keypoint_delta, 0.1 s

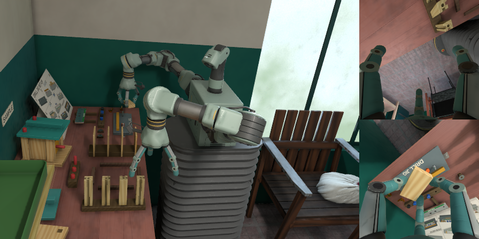R -207 795 1770, 0 100 0, -83 0 -55, 50, tips 0 -36 147, 26 18 146, -26 18 146. L -23 657 974, 0 100 0, -18 0 98, 142, tips 0 82 147, 71 -41 147, -71 -41 147. Base. Camera 946, 5 44 90, 99 -10 0

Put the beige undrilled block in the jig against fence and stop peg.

R501510503489500507511501493t500502500i500499500m498499500 L500500500500500500500500500 B500500500
